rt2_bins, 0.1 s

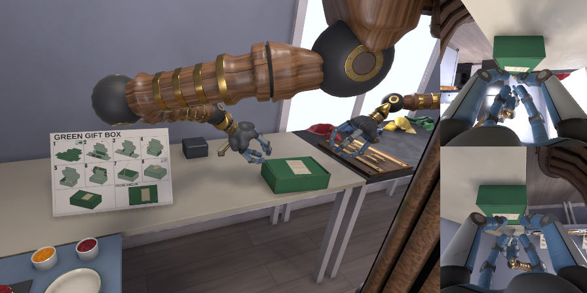R 462 -236 176, 10 69 -72, -63 60 49, 44, tips 0 -32 179, 31 0 179, 0 32 179, -32 0 179. L 529 104 171, -9 -76 -65, 77 36 -53, 25, tips 0 23 179, 27 2 180, 0 -22 179, -21 0 179. Base. Camera -253 598 632, 84 -32 -44, -34 -94 4

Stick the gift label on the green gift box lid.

0 126 118 132 128 128 128 198 128 128 128 128 128 128 128 128 128 128 128 128 129 137 133 128 128 128 223 128 128 128 128 128 128 128 128 128 128 128 128 128 128 128
